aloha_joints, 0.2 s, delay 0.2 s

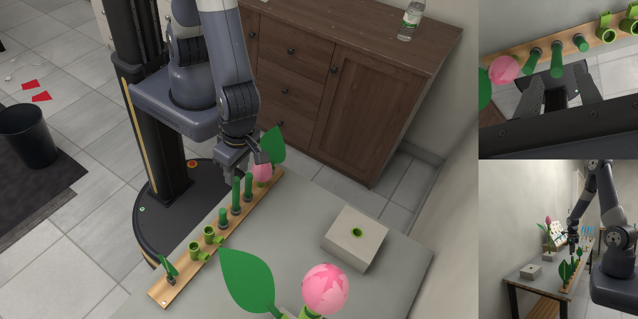R joints 31 27 115 0 38 -30, 335 -167 191, 0 0 -100, -1 -100 0, 42. Torso joints 544. Base. Camera 641 -575 850, -38 52 -77, 79 61 2
[0.544, 0.468, 2.009, -0.005, 0.664, -0.532, 0.39, 0.544, 0.000, 0.000, 0.000]

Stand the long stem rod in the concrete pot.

[0.538, 0.620, 2.040, -0.006, 0.478, -0.527, 0.39, 0.544, 0.000, 0.000, 0.000]
